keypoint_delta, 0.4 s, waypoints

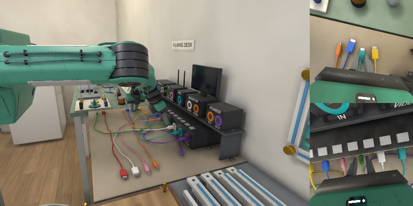R 55 355 848, 40 90 15, 35 0 -94, 26. L -133 385 1114, -16 91 39, 92 0 38, 17. Camera 400, 0 29 96, 100 -1 0

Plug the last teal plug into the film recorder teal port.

R487469491510501486495501482 L500502501485500493516500506
